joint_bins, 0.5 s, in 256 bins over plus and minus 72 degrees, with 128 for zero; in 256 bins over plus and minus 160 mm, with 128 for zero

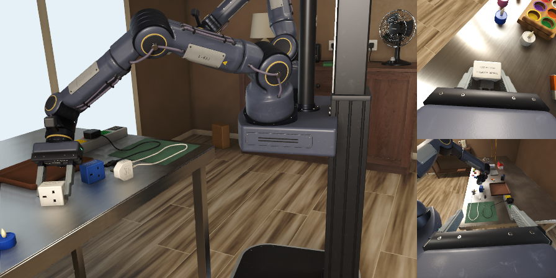R joints 9 13 4 119 61 56 53, 418 -69 294, 22 90 -37, 97 -22 4, 110. L joints 37 59 16 62 99 -70 121, 501 595 28, -21 61 -77, 94 33 0, 54. Torso joints 524. Camera -140 1312 409, 31 -90 -29, -95 -31 -5

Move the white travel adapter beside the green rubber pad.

128 128 128 128 128 128 128 255 126 121 130 132 131 124 126 103 128
